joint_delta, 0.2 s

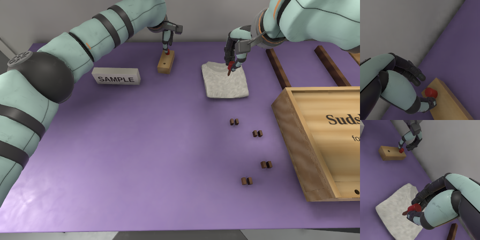R joints 90 66 -55 120 96 -96 88, 530 -132 152, 0 0 -100, 97 26 0, 9, tips 13 28 104, 18 50 105, 4 48 105. L joints 93 26 -59 49 77 -73 54, 736 44 59, 0 0 -100, -98 20 0, 32, tips 13 -17 104, 17 -62 105, 3 -62 105. Torso joints 159. Base. Head 0 45. Camera 196 -1 435, 52 0 -86, 0 -100 0

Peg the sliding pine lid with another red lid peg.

R500500500500500500500491t501512496i499492497m500496498 L492499498500492509499501t500500500i500500500m500500501 B500500500 E500500
